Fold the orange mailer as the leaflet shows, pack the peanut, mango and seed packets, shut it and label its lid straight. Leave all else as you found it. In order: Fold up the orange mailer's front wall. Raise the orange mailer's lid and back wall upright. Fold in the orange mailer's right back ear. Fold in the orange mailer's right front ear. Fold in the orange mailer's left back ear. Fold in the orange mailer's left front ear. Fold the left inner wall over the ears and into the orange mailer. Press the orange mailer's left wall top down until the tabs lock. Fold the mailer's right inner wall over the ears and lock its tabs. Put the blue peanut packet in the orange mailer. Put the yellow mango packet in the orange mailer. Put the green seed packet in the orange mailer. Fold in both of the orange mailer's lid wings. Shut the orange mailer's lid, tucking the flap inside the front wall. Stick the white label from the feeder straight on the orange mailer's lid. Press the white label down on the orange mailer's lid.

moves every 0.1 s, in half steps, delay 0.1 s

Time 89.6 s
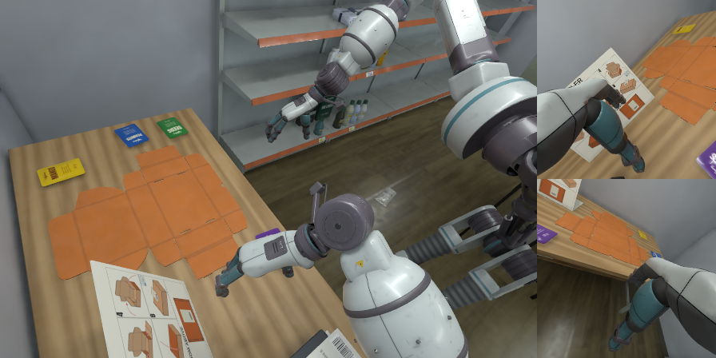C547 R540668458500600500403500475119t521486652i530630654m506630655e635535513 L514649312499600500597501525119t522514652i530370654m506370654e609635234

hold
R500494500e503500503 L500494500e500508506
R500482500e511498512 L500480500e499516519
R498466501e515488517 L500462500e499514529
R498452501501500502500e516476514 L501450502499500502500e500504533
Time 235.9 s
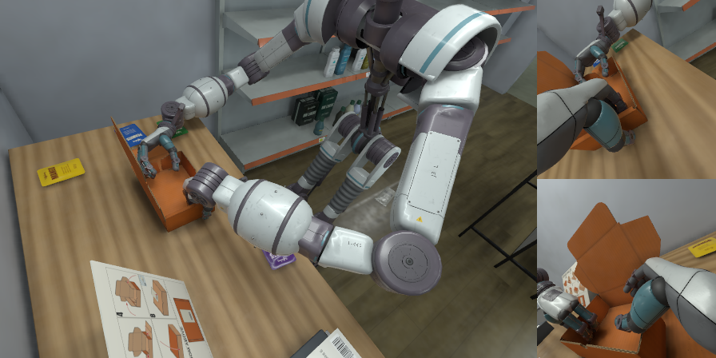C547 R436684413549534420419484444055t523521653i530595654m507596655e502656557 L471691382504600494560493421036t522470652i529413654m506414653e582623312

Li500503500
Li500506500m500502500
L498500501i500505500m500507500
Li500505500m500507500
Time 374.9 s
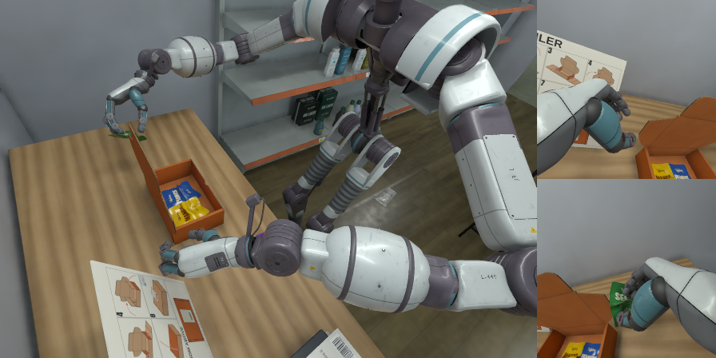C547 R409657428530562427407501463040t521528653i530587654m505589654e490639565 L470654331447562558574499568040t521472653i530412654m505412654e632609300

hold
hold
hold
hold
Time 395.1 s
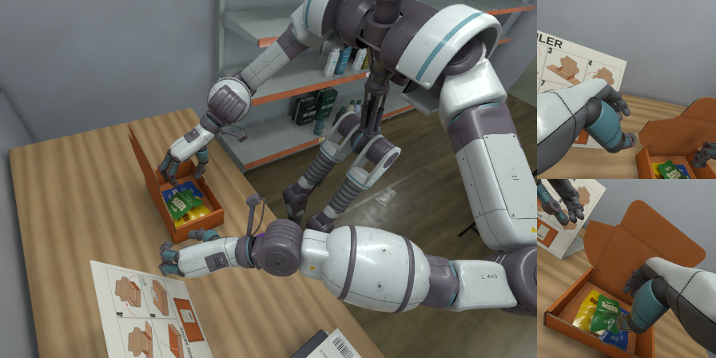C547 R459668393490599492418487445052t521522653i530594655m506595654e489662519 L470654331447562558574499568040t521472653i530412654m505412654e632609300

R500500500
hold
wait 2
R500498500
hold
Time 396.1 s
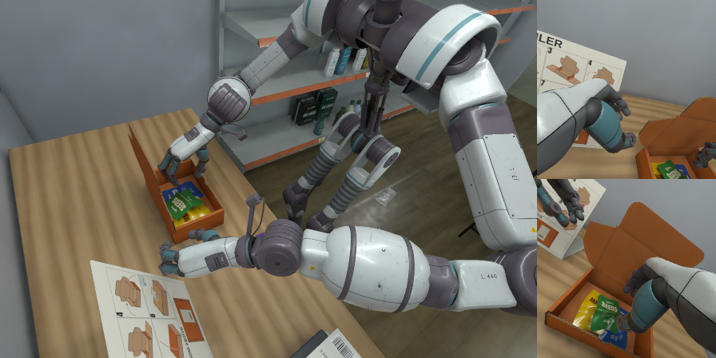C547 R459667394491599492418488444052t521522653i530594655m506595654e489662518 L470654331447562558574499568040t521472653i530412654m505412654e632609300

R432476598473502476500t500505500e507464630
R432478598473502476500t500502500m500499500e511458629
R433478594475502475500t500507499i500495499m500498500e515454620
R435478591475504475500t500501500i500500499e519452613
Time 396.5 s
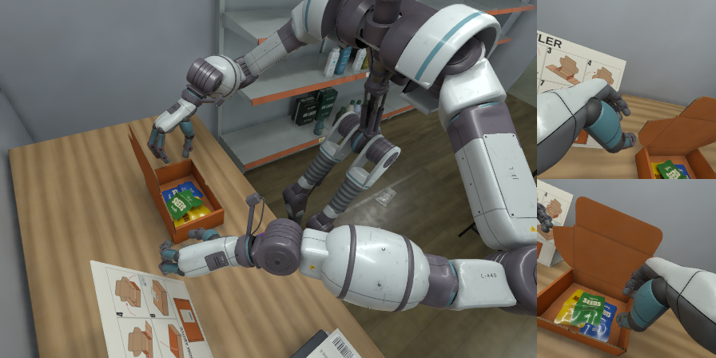C547 R446663413507596475415492448042t521527653i530588655m506590654e490655542 L470654331447562558574499568040t521472653i530412654m505412654e632609300

R433478592475504475500t500503500i500498500e523452604
R432480590473504476500t500498500i500502500e524454591
R426482575471504476500t500499500e521466565
R422488551471506476500i500502500
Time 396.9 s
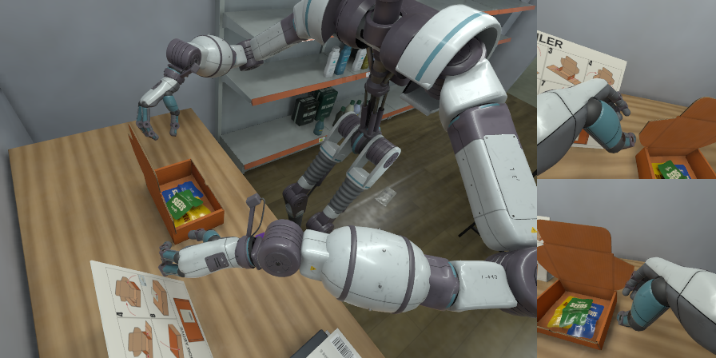C547 R432658432522587456413498451038t521529653i530587654m506588654e495645564 L470654331447562558574499568040t521472653i530412654m505412654e632609300

R417494513471508476500
R416502478470508479500
R415506458470510481500
R420508455473512484500
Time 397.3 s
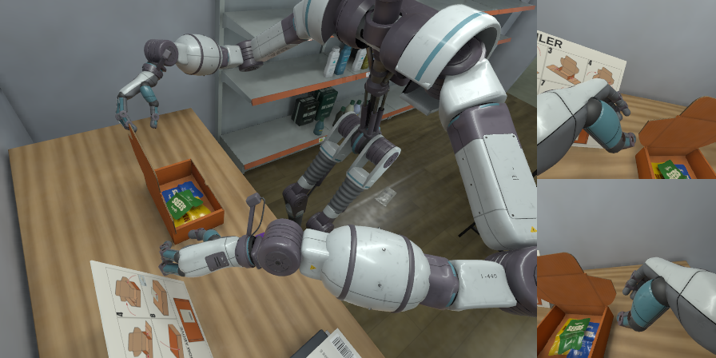C547 R415656432532571437410501455040t521528653i530588654m506588654e495646563 L470654331447562558574499568040t521472653i530412654m505412654e632609300

R451506469483508490500
R484502488493504498500
hold
hold
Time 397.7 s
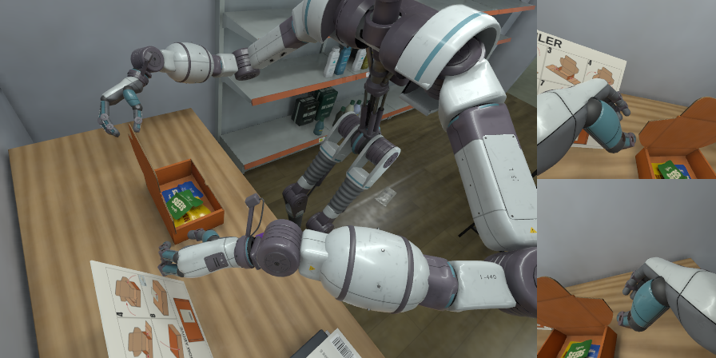C547 R406656427534562429409503459040t521528653i530588654m506588654e492651553 L470654331447562558574499568040t521472653i530412654m505412654e632609300

hold
hold
hold
R499500498
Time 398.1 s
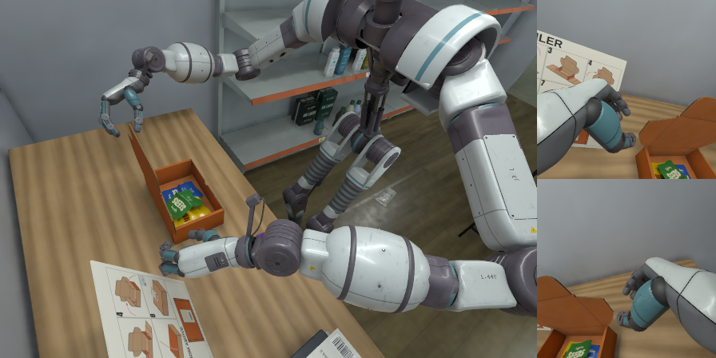C547 R407657427533562429409502460040t521528653i530588654m506588654e493651553 L470654331447562558574499568040t521472653i530412654m505412654e632609300

hold
hold
hold
R512500482t500503500i500498500m500497500 L488500518t500497500i500503500m500503500
R524500465t500504500i500496500m500495500 L477500533t500496500i500504500m500504500
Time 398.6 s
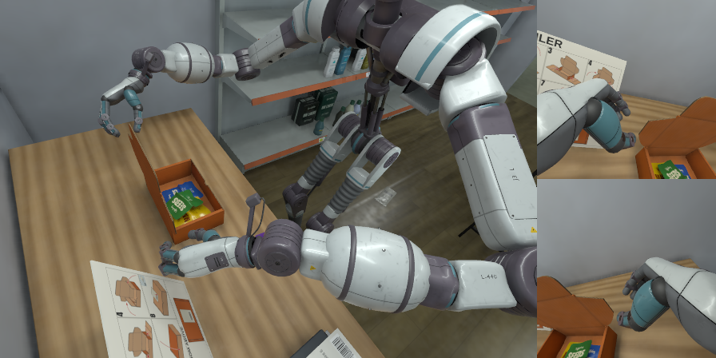C547 R407656427533562429409502460040t521528653i530588654m506588654e493651553 L470654331447562558574499568040t521472653i530412654m505412654e632609300

R530500455500498500500t500504500 L472502542502498499500i500504500m500504500
R528500458t500503500i500496500m500495500 L471502541t500497500i500504500m500504500
R528500458t500503500i500496500m500495500 L472504542t500497500i500504500m500504500
R529500459t500503500i500496500m500495500 L473500538499500498500i500504500m500504500
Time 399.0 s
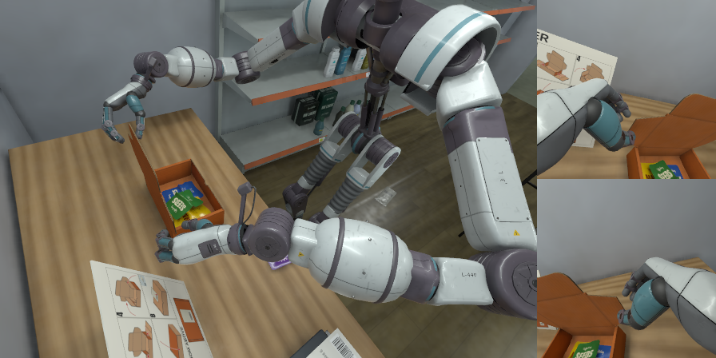C547 R412656419534562429409502459031t522533653i530584654m506583654e493654549 L465654339447561559573498568031t521468653i530416654m505417654e627615302

R516500475t500503500i500496500m500495500 L484500525t500497500i500504500m500504500
Rt500503500i500496500m500495500 Li500504500m500504500
Rt500504500i500496500m500495500 Lt500497500i500504500m500504500
Rt500504500i500496500m500495500 Lt500497500i500504500m500504500
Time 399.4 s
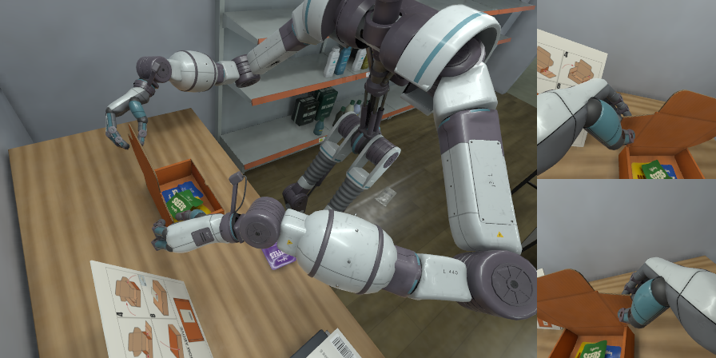C547 R415656413534562429409502459021t522536653i530579654m506576654e493655546 L461654344448562558573497568022t521465653i530421654m505422654e622619304

Rt500504500i500496500m500495500 Lt500497500i500504500m500504500
Rt499504500i500496500m500495500 Lt500497500i500504500m500504500
Rt499504500i500496500m500495500 Lt500497500i500505500m500504500
R502500499t500504500i500495500m500495500 Lt500497500i500505500m500505500
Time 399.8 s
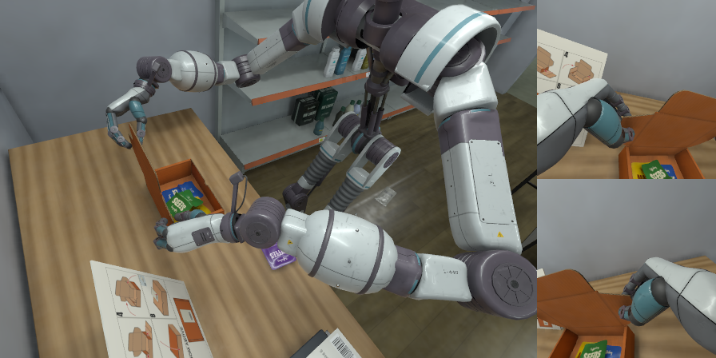C547 R415656413534562429409502459010t521541653i530573654m506569655e493655546 L461654344448562558573497568013t522461653i530427655m505428654e622619304

Rt500504500i500495500m500496500 Lt500497500i500505500m500505500
Rt500504500i500495500m500499500 Lt500497500i500505500m500505500
R500500500t500499500i500495500 Lt500496500i500505500m500504500
R500500500500502500500t501506498i500497498m500497498 L501500502500496500500
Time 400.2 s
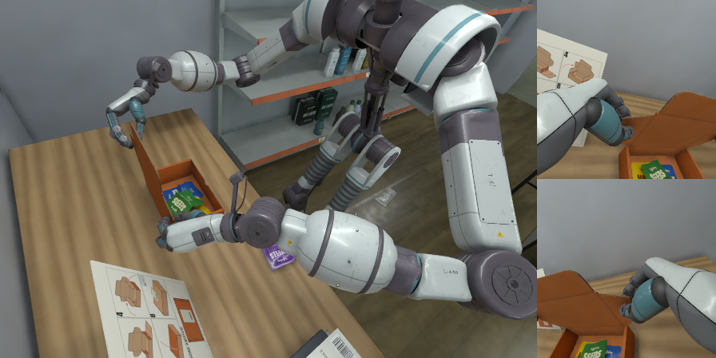C547 R416656413534562429409502459002t521544654i530567655m506567655e493655546 L461654344448562558573497568003t522457653i530433655m505433655e622619304

R505502503502514499500t501512496i500495497m500494497 L503500505500486500500t500499499i500502499m500501499
R511500503502528499500t502518494i499492496m500493497 L509500510500472500500t500492497i499505497m501503498e506544523
R516500506500534500500m500493497 L512500513498466501500t501486495i499508496m501505497
R516500506500536500500t502515495m500492497 L512500513498464501500t501484495i499509496m501506497
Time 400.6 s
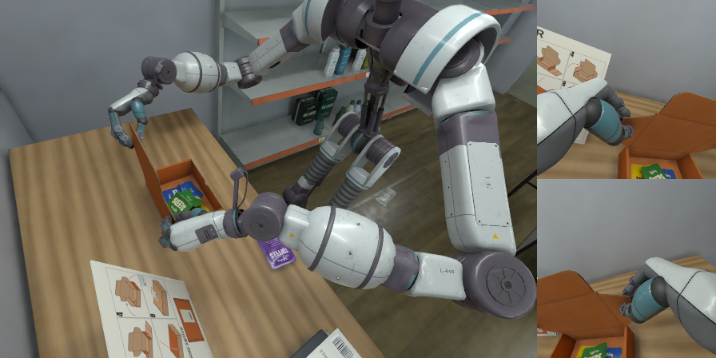C547 R416657413527562427405503468000t521546653i530564653m506567655e496658547 L462654345442562553566497575000t522456652i530436654m506434654e623624306

R517500504500536500500i500493497m501492496 L508500514498462499500
R517500504501536502500 L508500516499462498500t502486496m500507497
R521500503501536502500 L509498520500464500500
R525498502500538500500 L510498524498464501500e469554541
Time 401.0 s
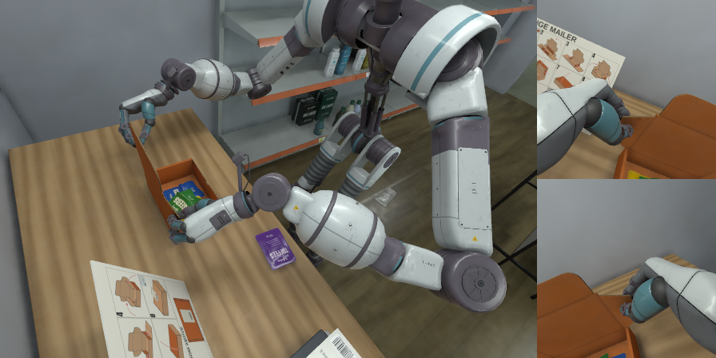C547 R419656415507563422400502493000t521547653i529564653m506567655e508667542 L464654347431563536544497590000t521454652i529437653m506433654e622636314

R529498499500538500500 L509500529498462501500e458554544
R531500494502536499500 L507500533498464501500
R536502489502534499500 L502502539499466498500
R539498484500532500500 L497500544499468498500
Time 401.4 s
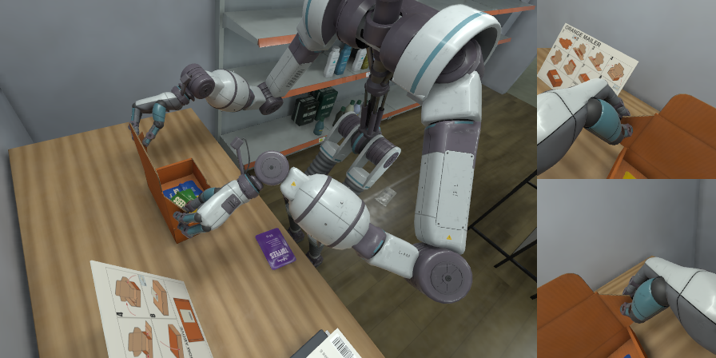C547 R424656415486563424402502519000t521547652i529565653m506567655e523677530 L467654351424563516519498598000t521454652i529436654m505434654e616647322

R538500480500528500500 L493500545500470500500
R537500474500524500500e548522432 L489500544498474501500e433540552
R531500469500520500500e521510453 L482500542499480498500e435528546
R527500462502514499500t500515495m500497499e495502474 L475500540499486498500m500502499e440522540
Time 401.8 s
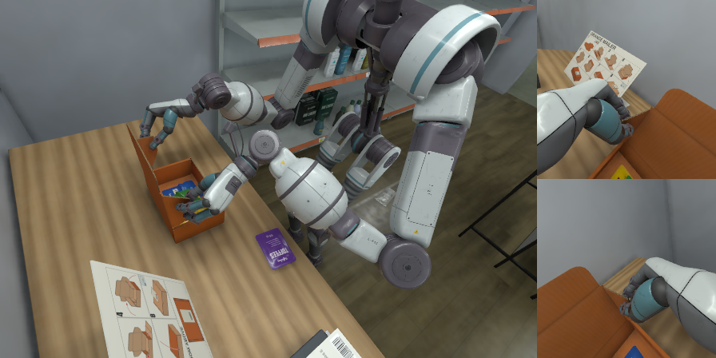C547 R430656412470563428408502539000t522547653i529567654m506563653e535684515 L466654358422563499498498600000t522454652i529434654m506437653e603657334

R521502460502506499500e484498479 L470502535e449514534
R517504461e475496492 L469504531e462508522
R507504480499492498500e473494517 L487506514502506499500e494500502
R496506507499486498500t498516494m500492496e476490543 L509506494502512499500e529492478
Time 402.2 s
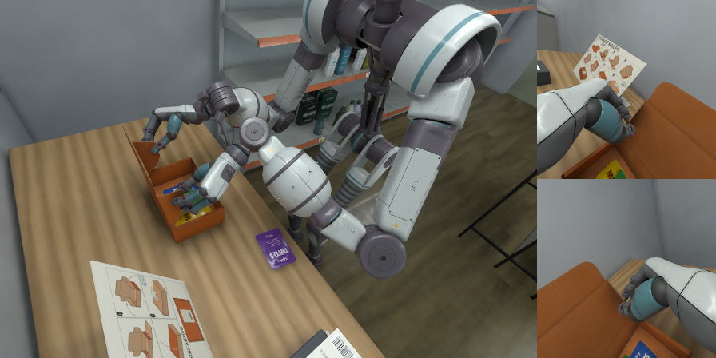C547 R434655407463563432412500548004t525546653i529574656m506567655e533683511 L462653363423563492489499599004t526455653i528427656m505435654e593660341

R487506522499482498500 L519506478502518499500e555484463
R480506528499478498500 L519504470502522499500e563476455
R472504526499474498500 L515504463502526499500e569464447
R467504523499472498500 L511504462502526501500t501487495m501503498e568458445
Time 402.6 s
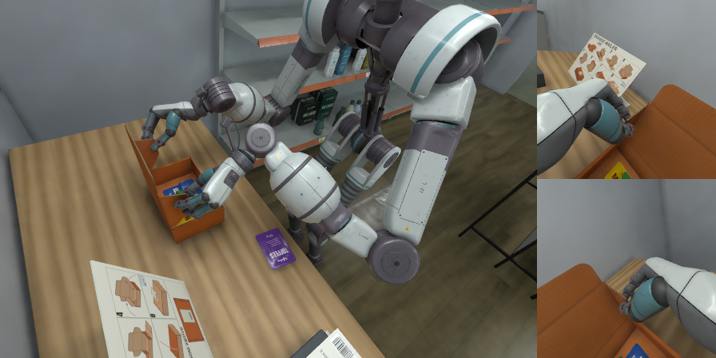C547 R431656412471563428407501538000t523549652i529570655m505565654e526680525 L466653359423563501500499600000t523453652i529431655m505436653e605655332

R476502512499482498500 L506502474502518501500e547470465
R489502505t502514495i500490496 L501502489i500511496m501505498
L499502498500502500500
R500502500500498500500
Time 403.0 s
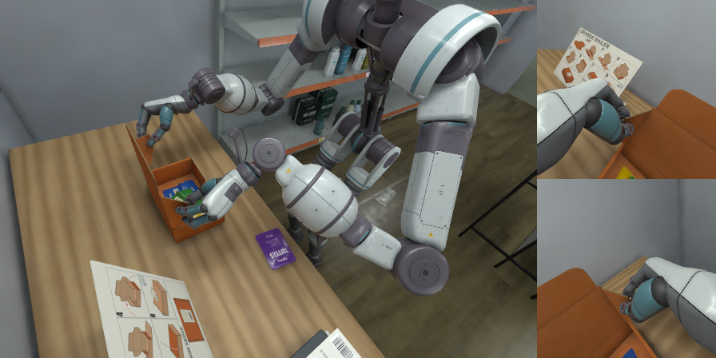C547 R427656414479563426404502528000t523549652i530568654m505566654e522677531 L467654355423563509510498599000t523452652i529433655m506435654e611652327

Lt502487496
R498502499
hold
Lt503487495
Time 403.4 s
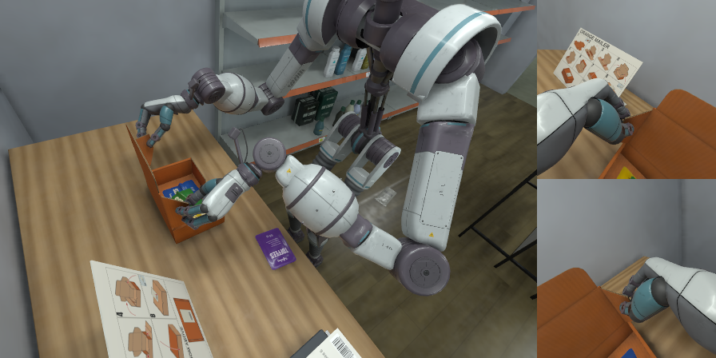C547 R427656414480563425404501527000t523549652i530568654m505566654e522676531 L467654355423563509510498599000t524452652i529433655m506435654e611652327

Rt502510497i499493498m501495498 Lt502490497i500508497m500504498
R500502500t501503499i500498499m500498499 L500502500t501497499i500503499m500501499
Rt500499500i501500500m500501500 L502502499t499500500i500499500m500499500
R501502502i500501500 Lt500501500
Ri500501500m500501500 L502500499i500499500m500499500
R501500502t500499500i500501500m500501500 L502500499t500501500i500499500m500499500
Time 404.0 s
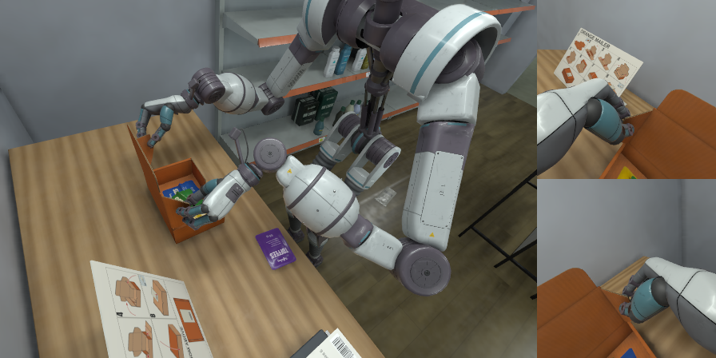C547 R428656415480563425404502528001t523547652i530570655m505567655e522676532 L468654355423563509510498599001t524454652i529432655m506434654e611652327

R501500502t500497500i500503500m500503500 L502500499t500503500i500497500m500497500
R501500504t499492500i500507500m500510500 L502500499t499508500i500492500m500490500
R501500504t499489501i500510500m500513500 L504498499t498511501i500488500m500487500
R501500504m500509500
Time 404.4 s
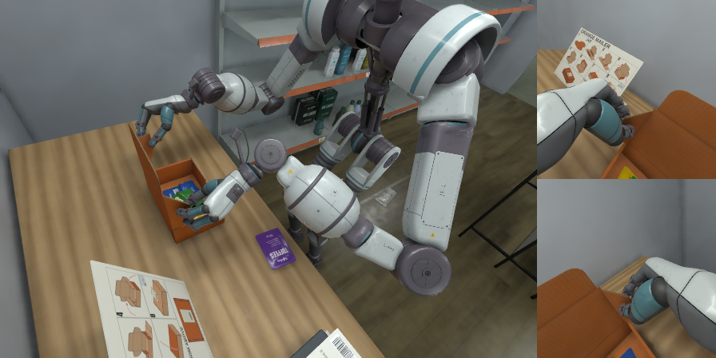C547 R428656415480563425404502528008t523544652i530573654m505572655e522676532 L468654354423563509510498599008t524458652i529428655m506429654e612651327

R502500506t499496501 L506500500t499504501
R507500519500496500500m501501500 L518500499500504500500t499500500i501499500
R510500532500492500500 L534500497500508500500
R510498539498490501500 L540498496500512500500
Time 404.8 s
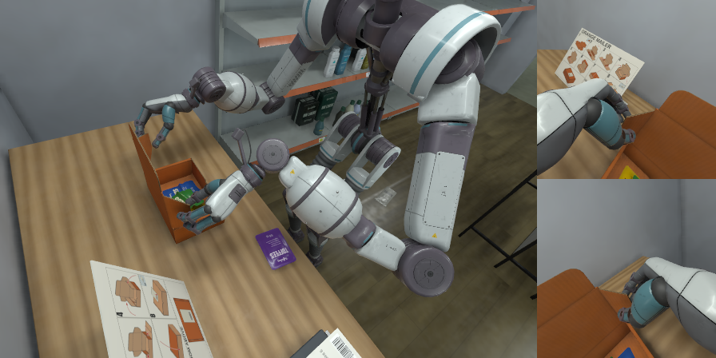C547 R428656417481563425404502527025t522535653i530581655m505581655e523676535 L470654354423563510511498599026t522466653i529419655m506420654e614651326

R507500535498486501500 L538500494501514502500e557468471
R495502528498478499500 L525502483501522502500e562452461
R481504522498470499500 L512504474503530503500e567438456
R472504518496464499500 L506502467503534505500
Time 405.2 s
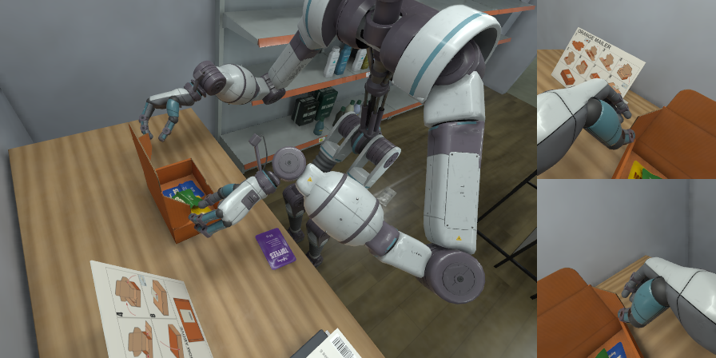C547 R430656424489563423401502516025t521536653i530581655m506581655e522671548 L477654353424563518523499597025t521465653i530419655m506419654e626644320

R473506515493462498500 L506504467503536505500
R472502513493464498500e431412576 L502504468505538505500
R471502508493464498500 L496502470505538505500
R468506496493464498500 L486506471505536505500
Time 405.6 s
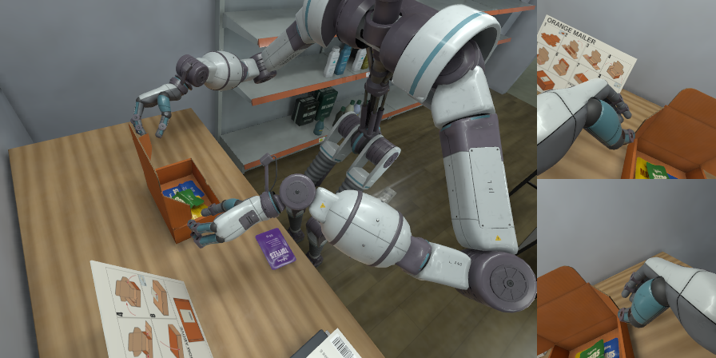C547 R425657428512559420401503487025t521536653i530581655m506581655e505650568 L478654347431559541550497587025t521465653i530419655m506419654e639627310

R464510487493464496500 L474510472506536507500
R461510479491464496500 L466510474508536506500
R461510477491466496500 L462510475508534506500
R470508479493474498500 L468506479506528507500
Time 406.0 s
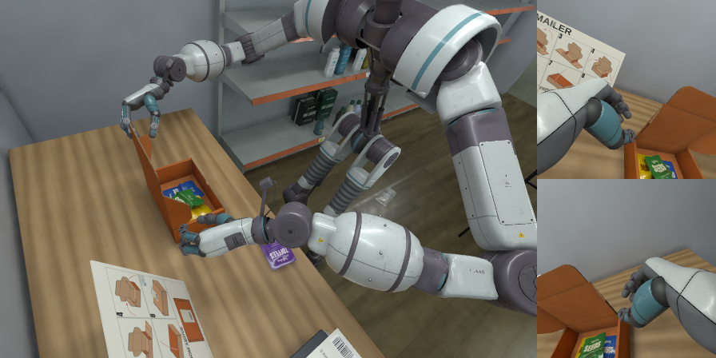C547 R418658424534554423408503461025t521536653i530581655m506581655e491639567 L473656343442555560571497571025t521465653i530419655m506419654e635615303

R479504483495480497500e474508463 L477504483503520505500e464450474
R486502485496484499500e481508466 L483502492505518503500e463452477
R486502487496486499500 L484504496504516501500e457442476
R487504489496488499500 L482500488501510504500
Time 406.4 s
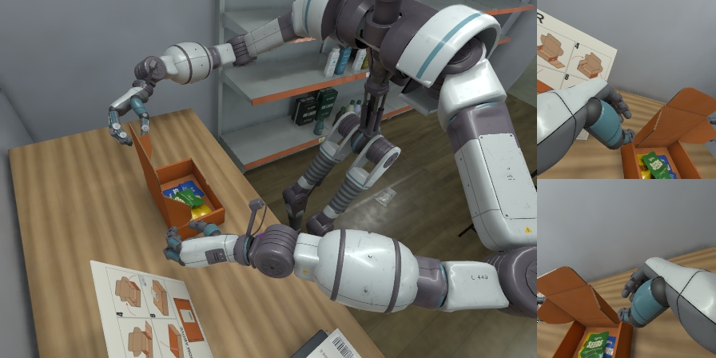C547 R415659421545551427414503449025t521536653i530581655m506581655e487640561 L469657341450551570580497560025t521465653i530419655m506419654e629607299

R492504494 L488502487501504502500
hold
hold
L502498501
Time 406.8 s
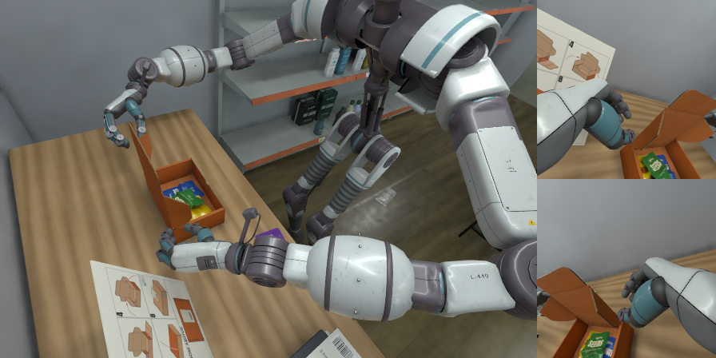C547 R413660420550550429417503444025t521536653i530581655m506581655e485642557 L467658339452549573583497556025t521465653i530419655m506419654e623600297

hold
hold
L499500498
hold
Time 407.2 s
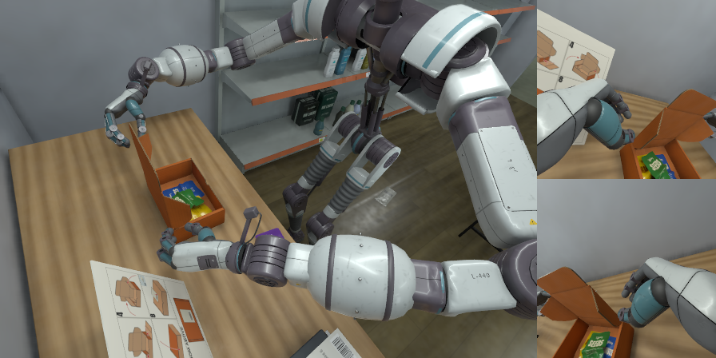C547 R413660420549550429417503444025t521536653i530581655m506581655e485642557 L467657339452550573583497556025t521465653i530419655m506419654e623600297

hold
hold
hold
R507500488502500499500 L490500519499500498500
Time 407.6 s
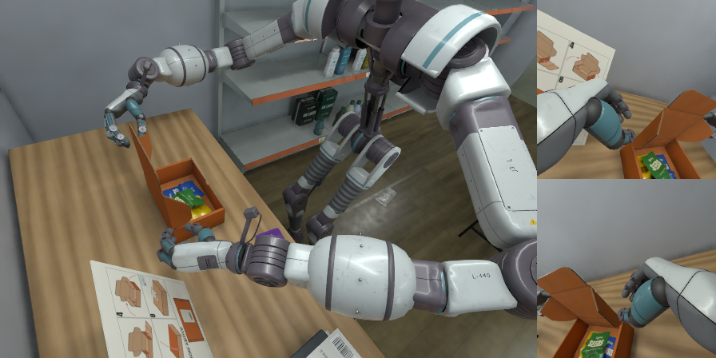C547 R413660420549550429417503444025t521536653i530581655m506581655e486642557 L467657339452550573583497556025t521465653i530419655m506419654e624599297

R519500477501498498500 L481500538501500498500
R525500471 L476500543
R525502469 L476500535
R524500465 L476500533
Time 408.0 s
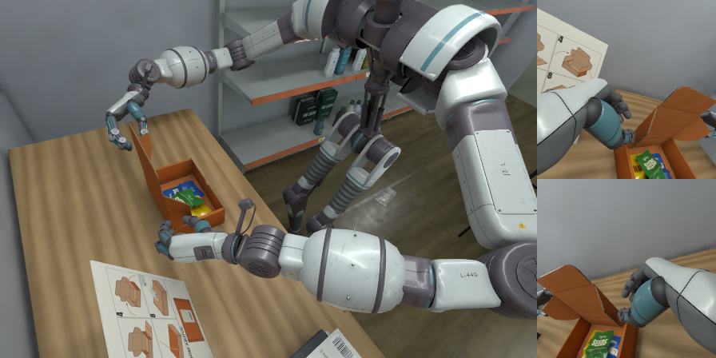C547 R417660416551550429417504444025t521536653i530581655m506581655e485643556 L464657346453550573583496556025t521465653i530419655m506419654e621605298

R526500464 L476500535
R529500461t500499500 L473500540
R532500457 L470500543
R533500452 L468500545e470540518
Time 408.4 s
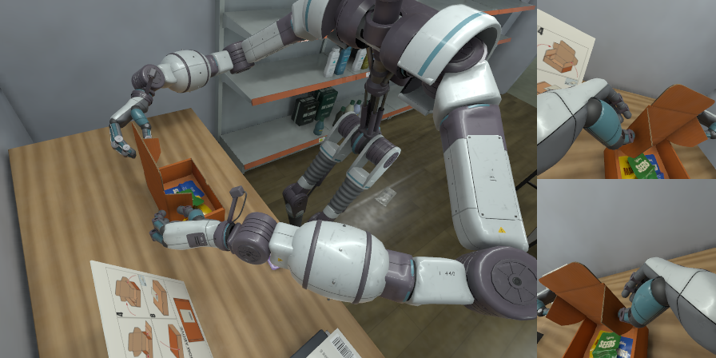C547 R423659407551550430418504444025t520536653i530581655m506581655e484645551 L458657354453550573583496556025t520465653i530419655m506419654e615615302

R533502452t502500500 L468500545t502500501e468538519
R533500452 L468500545e466540521
R532500457t503500500 L470500543t503500501e468538521
R520500472 L480502528e481526515
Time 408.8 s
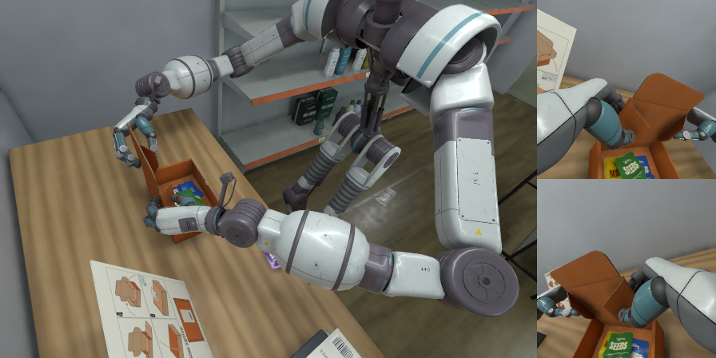C547 R429660397551550430418504443026t520535653i530581655m506581655e484648546 L452657363453550573583496556026t521466654i530419655m506419654e609622306

Ri499499500 L493500512t502499500e493512506
Rt501501500 Lt501498499e501504502
Rt501502500
hold
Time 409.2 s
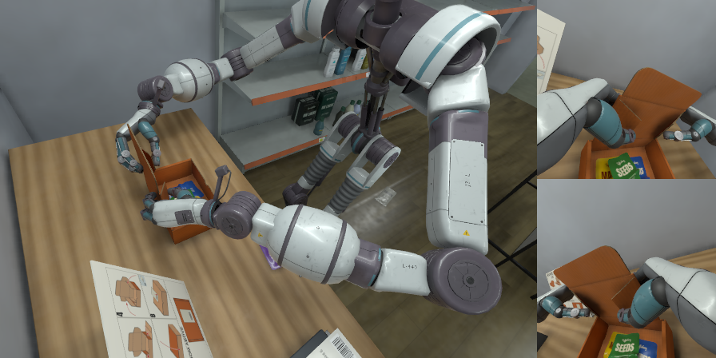C547 R431660395551550429418504444027t522534653i529581655m506581655e484648545 L450657366453550573583496556026t522465654i530419655m506419654e608624307

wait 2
Ri500498500 Lm499500501
Lt500498500i499501500
Rt500502499i501498499
Lt500497499i499501499
Rm500497500 Lt500499499i500501499m501504499
R499500498t499500500i499500500m500494500 L498500499t500499500m501507500
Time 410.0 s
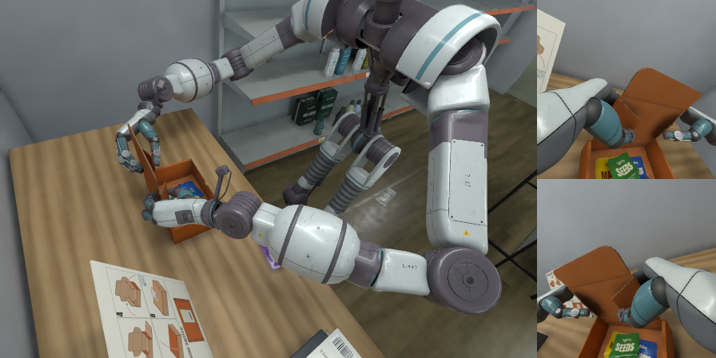C547 R431660395551550429417504444026t522535653i530581654m506581655e484648545 L450657366453550573583496556025t522465653i529419654m505419655e608624307

R498500499t500501500m500499500 Lt500498500m500502499
R498500499t501512497i500493498m500497498 L498500499t501486497i500507499m500503498
R498500499t502523493i500487496m500495497 L498500499t502475492i500513496m500505496
R497500497t503527491i500484495m500492496 L497500497t503473491i500516495m501508497
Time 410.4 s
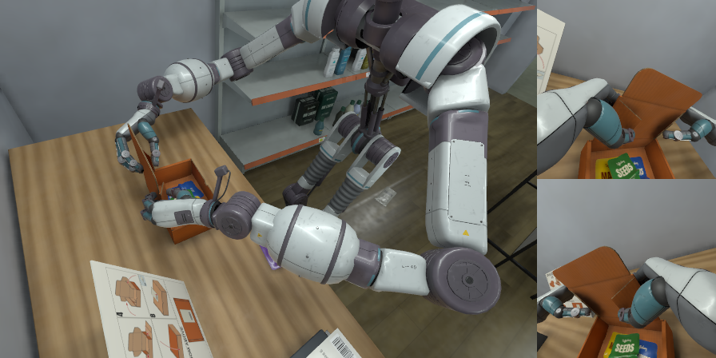C547 R431660395551550429418504444019t522539652i530578654m506578654e484648545 L450657366453549573583496556017t522460652i529423654m506422654e608624307

R495498497t502518494 L497500497t502483494
Ri500487496m500494498 L497500497i500513495m500507498
R496498499t501514495i500486495m500494498 Lt501486495i500514495m500507498
Rm500493498 L498498499t501484494m500507497
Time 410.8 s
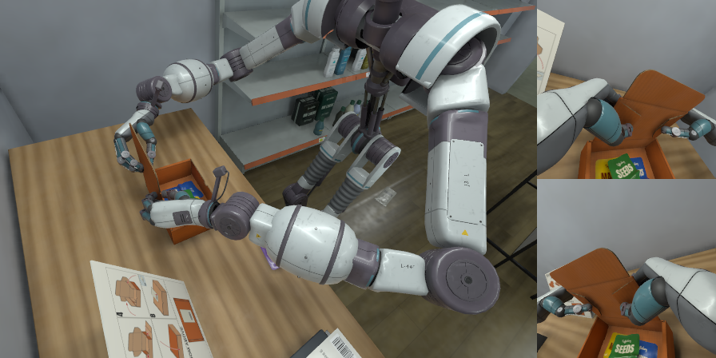C547 R430660394551550429417504444005t522548650i530573653m506574653e483649544 L449657365453549573583496556005t522452650i530427653m506426653e607623307

Rt501516495i499486495 L497500497i499514495m500508497
Rm501493498 Li499514495
Rt502517494i499485495
Ri500484495m501492497
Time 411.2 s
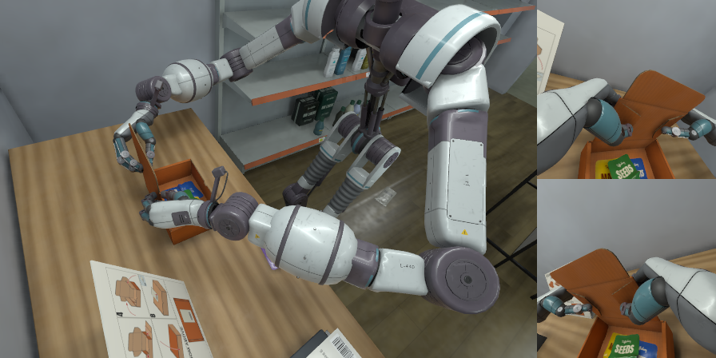C547 R430660394551550429417504444005t522548651i529573653m506573653e483649544 L449657365453550573583496556005t522452651i529428653m505427653e606623307

Lt502482494i500514495m501508497
hold
hold
Rt501518493m500491496
R502498499
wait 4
R502498506t501516494i499486494 L501502502501500498500t501484494i500513495
R503498510t500507498i500493498m500496499 L501502502504500493500t500493498i500506498m500504499
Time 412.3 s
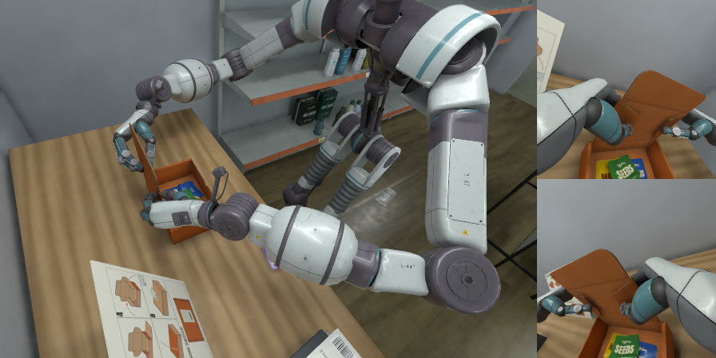C547 R430660394550550429417504444004t522548651i530572654m506572653e483648544 L449657365453549573583496556004t522452651i529428653m506427653e607623306

R499500513t500500499i501500500m500501500 L500502500509498487500t500501500i499500500m500500499
R496500516t500500499i500501500 L499504496514498484500i500499500m500499500
R492498517t500500499i500501500 L499504496518500481500e482466486
R492500517m500501500 L498502494520500480500t500499499i500498500m500499500
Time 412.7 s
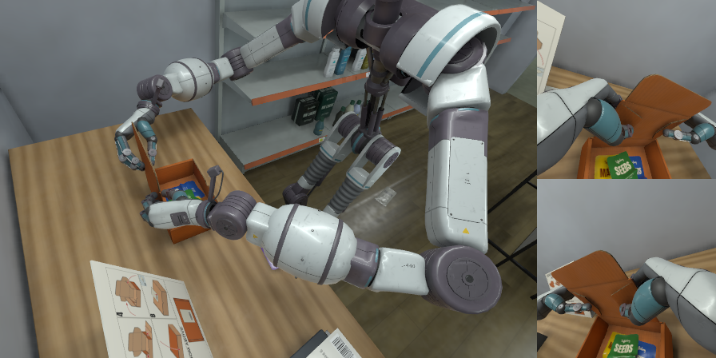C547 R430659396550549429417504444008t522546651i530574654m506574654e484648546 L449657365456548576582486556008t522455652i529428653m506425654e605620305

R492500517t500499500i500501499m500502499 L497502495522498480500t500500499i500497500m500499499
R492502518t500494501i500505500m500506500 L497504497522498480500t500506500i500494500m500495499
R490500519t499487502i500510500m500511500 L499502496522498480500t500512501i500489501m500490500
R490500519t499482502i500515500m500513501e496488517 L499502496522498482500t499518501i500487501m500486500
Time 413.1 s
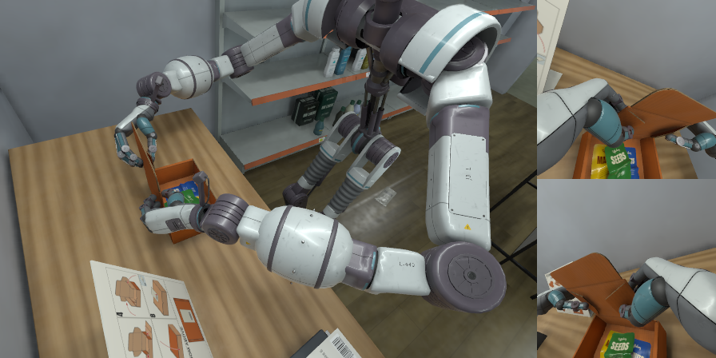C547 R428659400550550429417504444018t522540652i530579654m506579654e485647549 L449658364463541583577463552018t522460652i529422653m506420653e601615303

R489500521t499479501i499515500m500511501e496486517 L497502497519496485500t500521501i500486501m500486501e489492499
R487500522t500479499i500511500m500510500e500490515 L497504497517496485500t500521500i500487501m500490501
R487498522t500488499i500508500m500510500e503494512 L499502496517496485500t501520499i500488500m500492500
R488502524t500494500i500508500m500510500 L501506498517496485500t501518498i500489500m500492500
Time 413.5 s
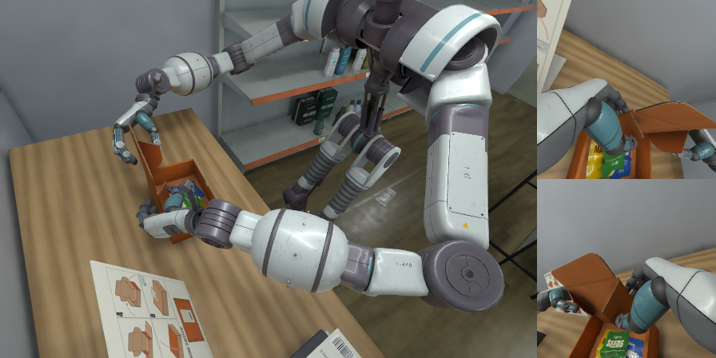C547 R426659404550550429417504444055t521519653i530594654m506592654e484644552 L448658364464533587571449548056t521482653i529407655m506405654e599614303

R482500534t500499501 L499504496519494485500t501516498i500489500m500490500
R475498546 L499506498525492483500t501513498i500489500m500489500
R471498555 L499508498525490485500t502511499i500490500m500490500
R471494555502500501500 L501510498523488486500t502505500i500495500
